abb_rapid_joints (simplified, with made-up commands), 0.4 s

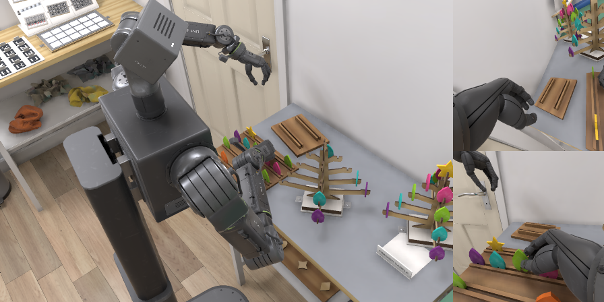R joints 17 5 -66 95 -15 -47 93, 397 192 54, 6 70 -72, 100 0 8, 0, tips 12 35 104, 19 47 106, 4 48 105, -10 61 102, -23 63 92. L joints 103 74 -125 91 -47 35 136, 517 358 182, -2 -21 -98, -81 57 -11, 14, tips 10 -28 104, 18 -55 105, 3 -54 105, -10 -61 102, -23 -63 92. Torso joints 844. Base. Camera -123 -820 1139, 27 68 -69, 87 -48 -13
T_ROB_R: MoveAbsJ [16.9,4.6,-66.5,95.3,-14.9,-46.9,92.8], v10, fine, tool0;
T_ROB_R: g_MoveTo 0.0;
T_ROB_R: Set_thumb [12.2,35.1,104.3];
T_ROB_R: Set_index [19.1,47.4,106.3];
T_ROB_R: Set_middle [3.8,47.6,105.0];
T_ROB_R: Set_ring [-10.5,61.2,102.4];
T_ROB_R: Set_little [-23.2,63.3,92.1];
T_ROB_L: MoveAbsJ [102.9,74.2,-124.6,90.9,-46.9,35.0,136.5], v10, fine, tool0;
T_ROB_L: g_MoveTo 13.8;
T_ROB_L: Set_thumb [10.4,-28.0,103.8];
T_ROB_L: Set_index [17.7,-54.6,105.2];
T_ROB_L: Set_middle [3.1,-54.1,104.9];
T_ROB_L: Set_ring [-10.5,-61.3,102.4];
T_ROB_L: Set_little [-23.1,-63.4,92.0];
Set_torso [844.4];
Set_base [0.0,0.0,0.0];

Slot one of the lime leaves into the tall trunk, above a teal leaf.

T_ROB_R: MoveAbsJ [23.3,10.4,-65.1,111.0,-2.0,-58.2,86.8], v200, fine, tool0;
T_ROB_R: g_MoveTo 0.9;
T_ROB_R: Set_thumb [11.1,34.7,102.4];
T_ROB_R: Set_index [15.7,49.7,105.0];
T_ROB_R: Set_middle [3.0,44.6,105.6];
T_ROB_R: Set_little [-23.2,63.4,92.1];
T_ROB_L: MoveAbsJ [102.9,74.2,-124.6,90.9,-47.0,35.0,136.5], v10, fine, tool0;
T_ROB_L: Set_thumb [10.3,-28.1,103.8];
T_ROB_L: Set_ring [-10.4,-61.9,102.3];
T_ROB_L: Set_little [-23.1,-63.5,92.0];
Set_base [0.1,-0.2,0.0];
